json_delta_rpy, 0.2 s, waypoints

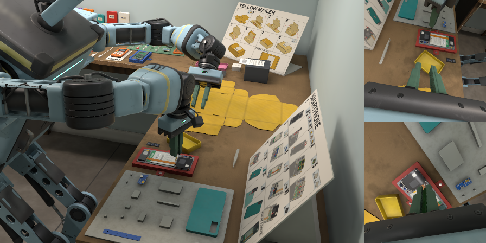R 510 -32 72, 1 0 -100, -40 -92 0, 8. L 529 180 127, -4 -72 -70, -100 6 0, 20. Base. Camera 728 -940 676, -19 86 -48, 97 24 4

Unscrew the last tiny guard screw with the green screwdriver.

{"right": {"position": {"x": 0.0, "y": 0.3, "z": -2.0}, "rotation": {"roll": 0.0, "pitch": 0.0, "yaw": 29.2}, "grip": 0.00}, "left": {"position": {"x": 0.4, "y": -0.1, "z": 0.2}}, "base": {"forward": 0.0, "left": 0.1, "turn_left": 0.0}}
